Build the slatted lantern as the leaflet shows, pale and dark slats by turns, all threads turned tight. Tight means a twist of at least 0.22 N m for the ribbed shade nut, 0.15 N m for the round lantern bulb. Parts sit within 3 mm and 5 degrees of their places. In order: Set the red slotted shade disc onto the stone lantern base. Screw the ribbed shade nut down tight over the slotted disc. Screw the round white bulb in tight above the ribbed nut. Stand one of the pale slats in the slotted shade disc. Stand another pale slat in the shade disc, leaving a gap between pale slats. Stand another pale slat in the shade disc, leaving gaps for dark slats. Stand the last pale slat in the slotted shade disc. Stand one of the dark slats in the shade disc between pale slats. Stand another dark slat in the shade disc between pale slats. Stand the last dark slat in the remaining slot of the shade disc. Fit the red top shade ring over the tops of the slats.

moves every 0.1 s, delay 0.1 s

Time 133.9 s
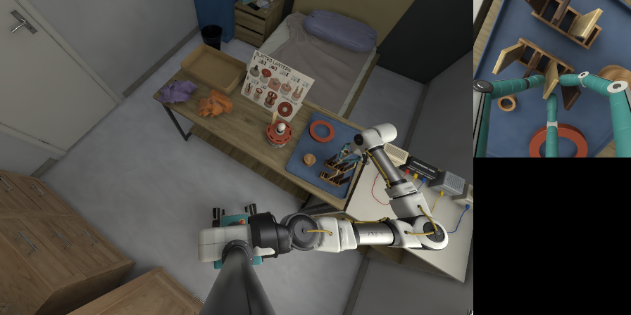C569 R643732338500600500413500549021t500483700i515509700m485509700e641654245

Rt500507499i495497499m505497499
Ri496497500m504497500
Rt500508497i490494496m510494496
Rt500518492i478487489m522486489
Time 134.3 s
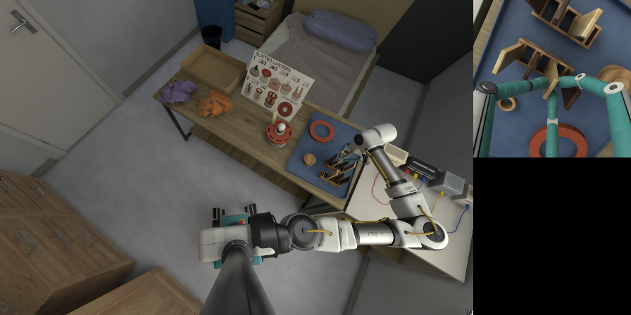C569 R643732338500600500413500549009t500489700i509506700m491506700e641654245

Rt500525489i473483485m527483485
Rt500522490i480484489m520484488
Rt500522491i480483489m521483488
hold
Rt500523490i479482488m522482487
Rt500522491m521481488
hold
R498495499i480481489
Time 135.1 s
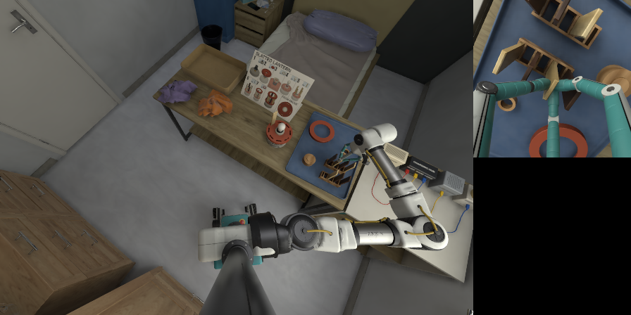C569 R643732338500600500413500549001t500492698i504505697m496505697e641654245

R498489499
R498476499i482481489m519481488
R499461499
R497447500502498497500t500521492i484482490m517482490e501503500
